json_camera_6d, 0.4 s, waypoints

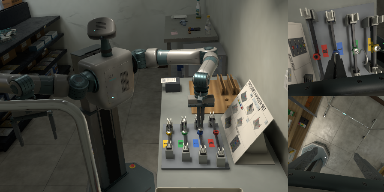R -454 187 1205, 7 88 46, -96 18 -20, 128. L 297 149 1468, 8 88 47, -99 3 11, 3. Base. Camera 974, -8 -88 -47
{"right": {"position": [-0.454, 0.187, 1.205], "rotation": [0.259, 0.433, -0.863, -0.963, 0.184, -0.196], "gripper": 0.128}, "left": {"position": [0.297, 0.149, 1.468], "rotation": [-0.082, 0.471, -0.879, -0.994, 0.028, 0.108], "gripper": 0.003}, "base": [0.000, 0.000, 0.000]}

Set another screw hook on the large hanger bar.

{"right": {"position": [-0.454, 0.187, 1.204], "rotation": [0.259, 0.433, -0.864, -0.963, 0.183, -0.197], "gripper": 0.128}, "left": {"position": [0.297, 0.157, 1.472], "rotation": [-0.448, 0.450, -0.773, -0.891, -0.151, 0.428], "gripper": 0.000}, "base": [0.000, 0.000, 0.000]}
